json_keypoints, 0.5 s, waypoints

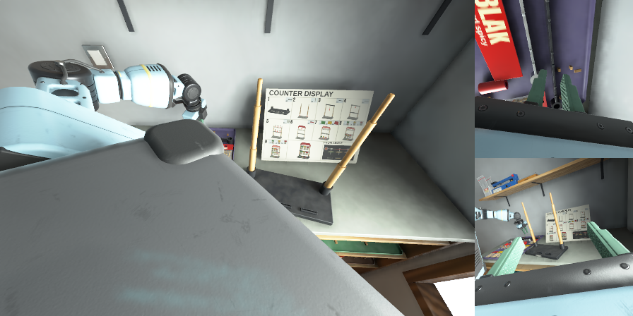R 362 -366 293, 40 90 18, 91 -40 -1, 101. L 357 650 104, 15 17 -97, 86 47 21, 24. Base. Head 50 47. Camera 86 61 576, 43 52 -74, 77 -64 0
{"right": {"points": [313.9, -473.6, 271.2, 306.4, -341.3, 293.7, 417.1, -390.3, 293.1]}, "left": {"points": [339.3, 629.6, 221.3, 375.9, 659.9, 108.9, 338.3, 639.2, 99.7]}, "base": [0.0, 0.0, 0.000], "head": [0.874, 0.827]}

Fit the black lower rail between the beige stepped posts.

{"right": {"points": [313.9, -473.6, 271.3, 306.4, -341.4, 293.8, 417.1, -390.3, 293.1]}, "left": {"points": [360.1, 669.4, 170.2, 375.0, 684.2, 50.0, 344.8, 652.2, 50.4]}, "head": [0.872, 0.827]}
